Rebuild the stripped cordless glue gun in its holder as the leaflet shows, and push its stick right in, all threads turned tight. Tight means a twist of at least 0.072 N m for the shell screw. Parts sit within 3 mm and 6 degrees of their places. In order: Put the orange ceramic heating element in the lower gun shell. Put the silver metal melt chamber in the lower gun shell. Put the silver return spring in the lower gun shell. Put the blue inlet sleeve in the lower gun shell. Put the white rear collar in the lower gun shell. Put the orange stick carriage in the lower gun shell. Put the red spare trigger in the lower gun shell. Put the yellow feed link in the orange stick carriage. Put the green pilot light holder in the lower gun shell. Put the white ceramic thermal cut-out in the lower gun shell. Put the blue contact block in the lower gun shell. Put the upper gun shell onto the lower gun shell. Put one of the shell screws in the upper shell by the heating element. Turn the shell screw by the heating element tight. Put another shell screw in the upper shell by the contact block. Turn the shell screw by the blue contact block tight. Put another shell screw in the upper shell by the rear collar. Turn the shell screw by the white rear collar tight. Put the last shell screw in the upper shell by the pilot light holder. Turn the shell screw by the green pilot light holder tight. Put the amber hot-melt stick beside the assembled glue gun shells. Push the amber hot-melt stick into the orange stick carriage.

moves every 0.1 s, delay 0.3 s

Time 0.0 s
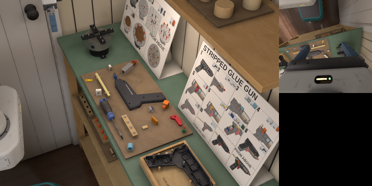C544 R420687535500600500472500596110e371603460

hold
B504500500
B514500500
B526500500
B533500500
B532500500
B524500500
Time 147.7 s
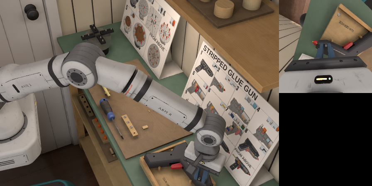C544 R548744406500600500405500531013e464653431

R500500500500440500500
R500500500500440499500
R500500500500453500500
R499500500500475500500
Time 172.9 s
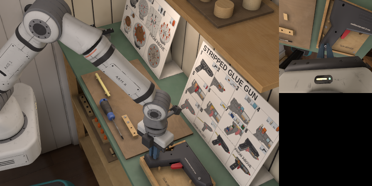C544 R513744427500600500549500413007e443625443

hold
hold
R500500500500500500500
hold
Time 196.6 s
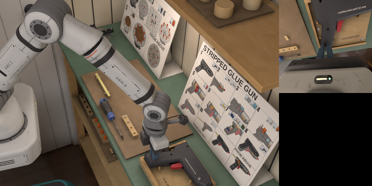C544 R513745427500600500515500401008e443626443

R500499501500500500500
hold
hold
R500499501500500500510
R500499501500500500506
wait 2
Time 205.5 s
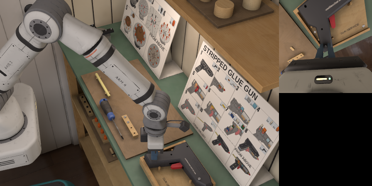C544 R513744427500600500501500400013e443626443

R499490503500492500500
R497482506500483500504
R493483513500468500500
R490492517500455500500
R490498520500446500500
R490499521500444500500
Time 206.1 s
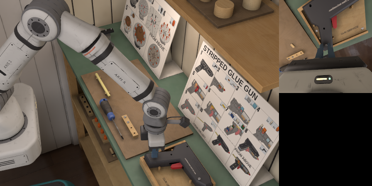C544 R512740429500600500516500401017e440623445

R489500522500444501500
R489500521500445501500
R490500521500445500500
R489500521501444500500
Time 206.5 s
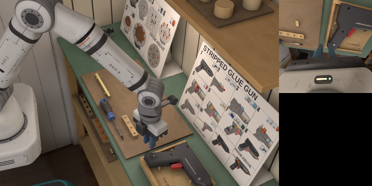C544 R508739437501600500579499438017e437620449

R489500521500444500500
R490500521500444501500
R489499521500444501500
R489500521500444501500
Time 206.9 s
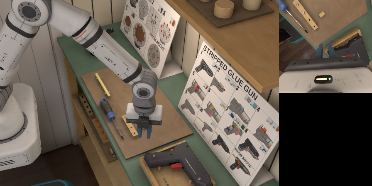C544 R503739446500600500599500511017e434618452

R489500521501444500500
R490500521501444500500
R490501520500445500500
R489504521500445500500
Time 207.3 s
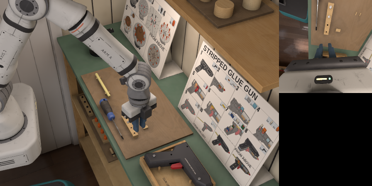C544 R499739454500600499562501578017e431616456

R489510521500444500500
R489515521500444500500
R490518520500446500500
R491517519500450500500
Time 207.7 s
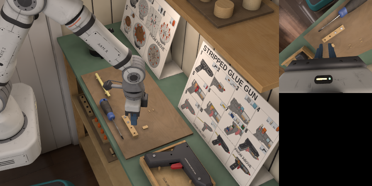C544 R495740463500600500490500599017e429615460

R492514515500460500500
R494509510500471501500
R497504505500484500500
R499501502
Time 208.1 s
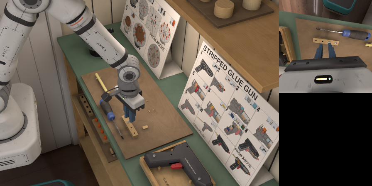C544 R491748471500600500422500563017e432617464

hold
R500500500
hold
hold
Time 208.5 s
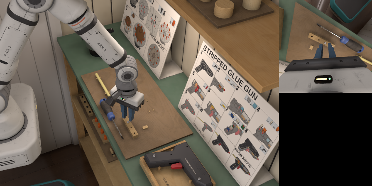C544 R490749473500600500414500551017e432617464

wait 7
R500505500
R500511500
R500514499
R501512499
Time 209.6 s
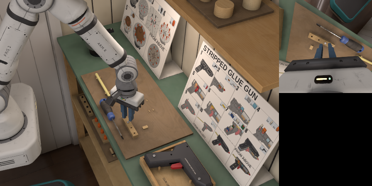C544 R490749473500600500414500552017e433617464

R500507499
R500503500
hold
hold
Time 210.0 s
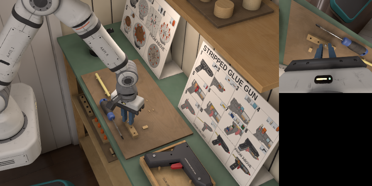C544 R490754472500600500414500552017e436620465

R500500500500500501482
hold
hold
hold
hold
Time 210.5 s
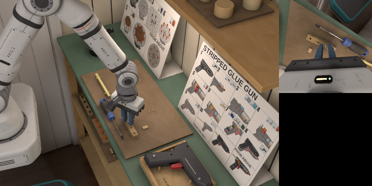C544 R490755472499600500414500552008e437620465

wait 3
R501487499
R504473497
R513462491
R524461483
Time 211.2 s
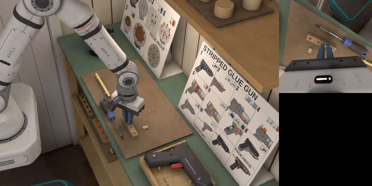C544 R490754472499600500414500552007e436619465

R536469475
R544479469
R549491466500501500500
R551497465
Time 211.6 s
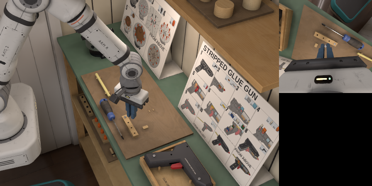C544 R497740468500600500414500552007e431616461

R551500465500500499500
R550500465
R550501465
R547502467
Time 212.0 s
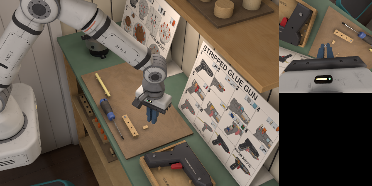C544 R517736454499600500415499552007e443624455

R537506474
R525510482
R513508491
hold
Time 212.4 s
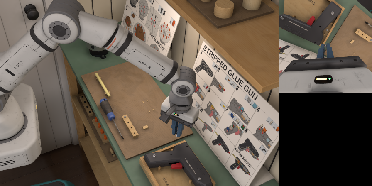C544 R536736440499600500415499552007e455636448

hold
hold
hold
hold
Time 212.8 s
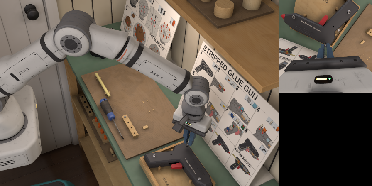C544 R541739437500600500415500552007e458639447

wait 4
R499504500
R499507500
R499508500
R499506500
